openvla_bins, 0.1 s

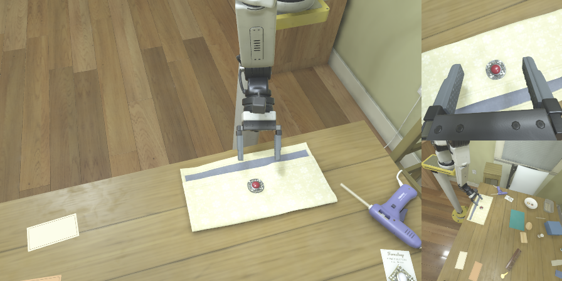R 104 31 794, 1 100 -3, -100 1 -2, 68. Camera 1490, 0 -62 -79

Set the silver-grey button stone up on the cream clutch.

done
